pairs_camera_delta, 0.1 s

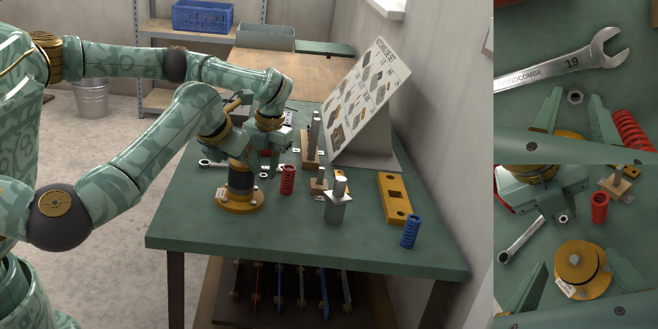R -14 -7 914, 34 46 82, 78 35 -52, 74. L 42 15 1050, -7 87 49, 87 29 -40, 34. Base. Camera 535, 7 -88 -48

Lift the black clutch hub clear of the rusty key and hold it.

R: position x=+2 y=+7 z=+9 rotation rx=+0.0 ry=+0.1 rz=-0.1 | L: position x=+2 y=-20 z=-8 rotation rx=+1.2 ry=+4.6 rz=+1.4 | base forward=+0 left=+0 turn_left=+0.0
